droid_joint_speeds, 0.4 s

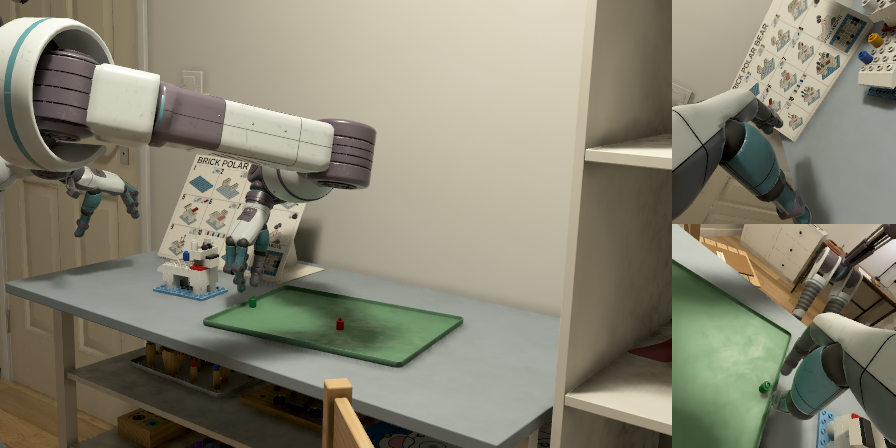R joints 100 49 -89 94 108 -100 -124, 603 -266 60, 0 0 -100, -98 18 0, 14, tips 21 34 153, 23 82 155, 9 55 93. L joints 77 52 -67 129 13 -74 40, 679 148 142, 40 26 -88, -84 48 -24, 119, tips 22 14 152, 30 -130 154, 6 -130 154. Torso joints 431. Camera -1048 -1081 567, 92 34 -20, 35 -94 3

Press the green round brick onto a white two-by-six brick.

[-0.05, 0.03, 0.00, -0.03, -0.05, 0.02, -0.07, 0.88, 0.000, 0.000, 0.000, 0.000, 0.000, 0.000, 0.000, 0.000, 0.000, 0.00, 0.00, 0.00, 0.00, 0.00, 0.00, 0.00, 0.00, 0.000, 0.000, 0.000, 0.000, 0.000, 0.000, 0.000, 0.000, 0.000, 0.000]
